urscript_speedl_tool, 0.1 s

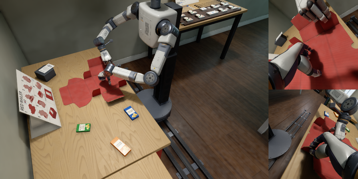R -222 975 1291, 16 98 8, 43 0 -90, 0, tips 15 38 124, 24 51 125, 7 52 125, -10 40 63, -21 39 57. L -253 1025 1125, -1 100 0, 69 1 -72, 57, tips 16 3 124, 15 -94 126, 6 -44 73, -10 -40 65, -22 -39 58. Base. Camera 1041, -1 71 71, 100 1 0

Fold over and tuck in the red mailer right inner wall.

speedl(in_tool([-0.044, 0.003, -0.026, 0.00, 0.00, 0.00]), a=5) # right
rq_move(255) # right
set_thumb([0.000, 0.000, 0.000]) # right
set_index([0.000, 0.000, 0.000]) # right
set_middle([0.000, 0.000, 0.000]) # right
set_ring([0.000, 0.000, 0.000]) # right
set_little([-0.002, 0.001, -0.011]) # right
speedl(in_tool([0.000, 0.000, 0.000, 0.00, 0.00, 0.00]), a=5) # left
rq_move(109) # left
set_thumb([0.000, 0.000, 0.000]) # left
set_index([0.000, 0.000, 0.000]) # left
set_middle([0.000, 0.000, 0.000]) # left
set_ring([0.000, 0.000, 0.000]) # left
set_little([0.000, 0.000, 0.000]) # left
set_base([0.000, 0.000, 0.00])
